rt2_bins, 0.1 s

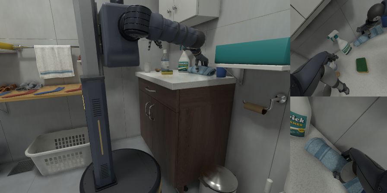R 700 55 894, 0 0 -100, 100 7 0, 30, tips 15 25 124, 21 70 125, 4 69 125, -12 69 122, -28 72 109. L 443 319 1082, 14 -1 -99, -99 1 -14, 96, tips 15 12 123, 21 -106 124, 4 -107 125, -12 -107 121, -28 -101 104. Base. Camera -173 -810 1000, 40 88 -26, 91 -42 -3

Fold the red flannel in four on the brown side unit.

0 129 128 128 128 128 126 136 128 122 128 128 135 128 128 135 128 128 134 127 128 135 128 128 128 128 128 128 128 0 128 128 128 128 128 128 128 128 128 128 128 128 128 128 128 128 128 128
